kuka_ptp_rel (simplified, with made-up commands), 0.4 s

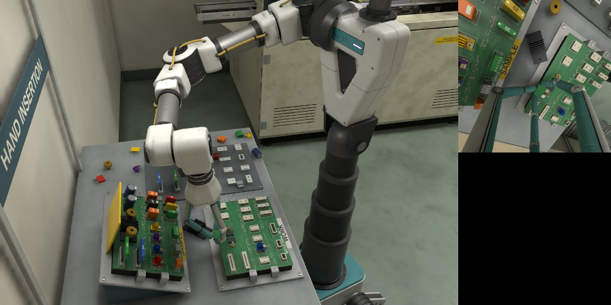R joints 74 13 -85 79 -100 90 83, 478 82 67, -11 2 -99, -95 30 11, 19, tips 0 -4 198, 21 12 201, -17 10 200. Torso joints 441. Base. Camera 758 748 892, -35 -71 -61, -89 45 -1

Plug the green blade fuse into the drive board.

PTP_REL {A1 -2.29, A2 14.94, A3 0.58, A4 14.32, A5 3.97, A6 1.23, A7 -3.73}
GRIP(4.5)
